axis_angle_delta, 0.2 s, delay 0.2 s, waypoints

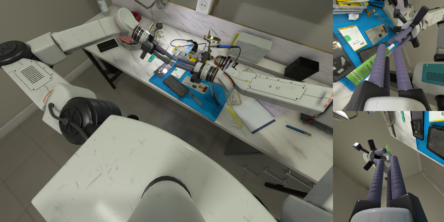R 494 223 150, -1 99 -15, 37 -14 -92, 19. L 491 276 154, 17 -87 -46, -20 -49 85, 24. Camera 103 35 566, 32 21 -92, 55 -83 0

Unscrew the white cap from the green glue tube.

right position: 0.1 1.5 -0.2; rotation: 0.08 0.99 -0.13 6.4
left position: 0.0 0.0 0.0; gripper: 1.3
